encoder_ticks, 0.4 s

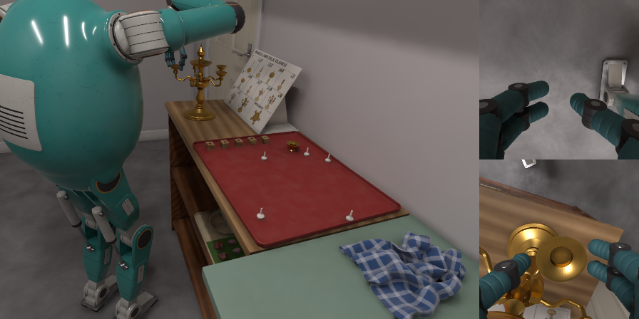R joints 97 41 -69 98 98 -93 10, 425 -36 1035, 0 2 -100, 37 93 2, 55, tips 0 -36 146, 12 36 147, -12 35 147. L joints 24 44 -98 71 -158 27 -8, 132 330 428, 1 0 -100, 0 -100 0, 20, tips 0 19 146, 12 -18 147, -12 -18 147. Torso joints 487. Base. Camera -640 -818 1314, 81 35 -48, 43 -90 8
3154,2519,1263,3164,3162,987,2158,55,0,-36,146,12,36,147,-12,35,147,2319,2546,939,2852,255,2357,1962,20,0,19,146,12,-18,147,-12,-18,147,487,0,0,2048

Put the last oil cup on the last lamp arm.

3174,2539,1283,3176,3190,961,2164,56,0,-37,146,12,37,147,-12,37,147,2319,2546,939,2852,254,2358,1963,20,0,19,145,12,-18,147,-12,-18,147,487,0,0,2048
